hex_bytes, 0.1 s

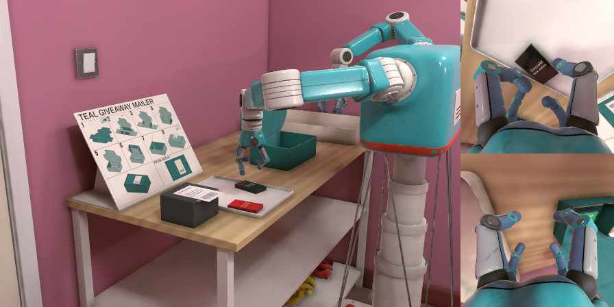R 400 372 1976, -19 96 -20, -96 -23 -18, 70, tips 0 -41 123, 41 0 123, 0 42 123, -41 0 123. L 65 463 1478, -1 100 -1, -68 -1 -74, 67, tips 0 40 123, 19 0 91, 0 -40 123, -20 0 91. Base. Camera 535, 0 27 96, 100 0 0

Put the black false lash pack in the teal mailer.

8008008008008008007178008008008008008008008008008008008008327F983580180181E79A800800800800800800800800800800800800800800800
